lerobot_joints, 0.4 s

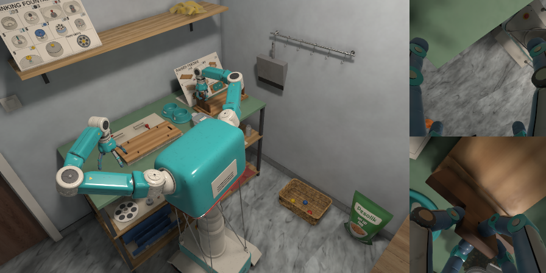R joints 82 86 -79 72 -77 88 14, 488 -560 126, 0 1 -100, -98 19 0, 43, tips 0 -28 123, 9 0 115, 0 29 123, -10 0 116. L joints 108 80 -72 119 -61 97 -26, 366 265 251, 0 0 -100, 0 -100 0, 126, tips 0 73 123, 73 0 123, 0 -73 123, -73 0 123. Torso joints 349. Base. Camera -656 690 1167, 52 -57 -64, -77 -63 -7
{"right_j1.pos": 82.2, "right_j2.pos": 86.0, "right_j3.pos": -78.5, "right_j4.pos": 71.8, "right_j5.pos": -76.7, "right_j6.pos": 88.2, "right_j7.pos": 14.3, "right_grip.pos": 34, "right_thumb_x.pos": 0.0, "right_thumb_y.pos": -27.7, "right_thumb_z.pos": 122.7, "right_index_x.pos": 9.1, "right_index_y.pos": 0.0, "right_index_z.pos": 115.2, "right_middle_x.pos": 0.0, "right_middle_y.pos": 28.8, "right_middle_z.pos": 122.5, "right_ring_x.pos": -10.3, "right_ring_y.pos": 0.0, "right_ring_z.pos": 116.1, "left_j1.pos": 107.7, "left_j2.pos": 80.1, "left_j3.pos": -72.3, "left_j4.pos": 118.7, "left_j5.pos": -60.5, "left_j6.pos": 97.4, "left_j7.pos": -25.5, "left_grip.pos": 100, "left_thumb_x.pos": 0.0, "left_thumb_y.pos": 72.7, "left_thumb_z.pos": 123.1, "left_index_x.pos": 72.8, "left_index_y.pos": 0.0, "left_index_z.pos": 123.1, "left_middle_x.pos": 0.0, "left_middle_y.pos": -72.8, "left_middle_z.pos": 123.1, "left_ring_x.pos": -72.8, "left_ring_y.pos": 0.0, "left_ring_z.pos": 123.1, "t1.pos": 348.8, "forward.pos": 0.0, "left.pos": 0.0, "turn_left.pos": 0.0}

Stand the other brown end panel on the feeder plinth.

{"right_j1.pos": 82.1, "right_j2.pos": 85.8, "right_j3.pos": -78.6, "right_j4.pos": 71.4, "right_j5.pos": -76.7, "right_j6.pos": 88.3, "right_j7.pos": 14.1, "right_grip.pos": 38, "right_thumb_x.pos": 0.0, "right_thumb_y.pos": -29.8, "right_thumb_z.pos": 122.7, "right_index_x.pos": 11.6, "right_index_y.pos": 0.0, "right_index_z.pos": 115.5, "right_middle_x.pos": 0.0, "right_middle_y.pos": 31.6, "right_middle_z.pos": 122.9, "right_ring_x.pos": -13.1, "right_ring_y.pos": 0.0, "right_ring_z.pos": 116.5, "left_j1.pos": 107.7, "left_j2.pos": 80.1, "left_j3.pos": -72.3, "left_j4.pos": 118.7, "left_j5.pos": -60.6, "left_j6.pos": 97.4, "left_j7.pos": -25.5, "left_grip.pos": 100, "left_thumb_x.pos": 0.0, "left_thumb_y.pos": 72.7, "left_thumb_z.pos": 123.1, "left_index_x.pos": 72.8, "left_index_y.pos": 0.0, "left_index_z.pos": 123.1, "left_middle_x.pos": 0.0, "left_middle_y.pos": -72.8, "left_middle_z.pos": 123.1, "left_ring_x.pos": -72.8, "left_ring_y.pos": 0.0, "left_ring_z.pos": 123.1, "t1.pos": 348.8, "forward.pos": 0.0, "left.pos": 0.0, "turn_left.pos": 0.0}
